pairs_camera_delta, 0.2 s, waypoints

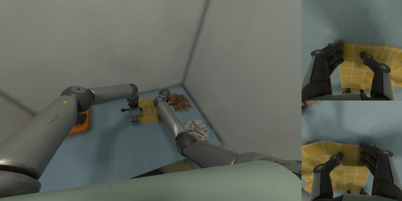R 92 104 894, 1 62 79, 19 77 -61, 42, tips 0 -31 145, 23 29 146, 0 29 146, -23 30 146. L -114 135 868, 0 63 78, -3 -78 63, 42, tips 0 31 145, 23 -29 147, 0 -29 147, -23 -28 146. Base. Head -7 52. Camera 1590, 0 -62 -79

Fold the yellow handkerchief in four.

R: position x=-3 y=+3 z=+4 rotation rx=+0.3 ry=+0.0 rz=+0.0 grip=-1 thumb thumb_x=+0 thumb_y=+0 thumb_z=+0 index index_x=+0 index_y=+0 index_z=+0 middle middle_x=+0 middle_y=+0 middle_z=+0 ring ring_x=+0 ring_y=-1 ring_z=+0 | L: position x=+2 y=+3 z=+4 rotation rx=+0.2 ry=+0.0 rz=+0.0 grip=+1 thumb thumb_x=+0 thumb_y=+0 thumb_z=+0 index index_x=+0 index_y=+0 index_z=+0 middle middle_x=+0 middle_y=+0 middle_z=+0 ring ring_x=+0 ring_y=+0 ring_z=+0 | base forward=+0 left=+0 turn_left=+0.0 | head pan=+0.2 tilt=+0.0
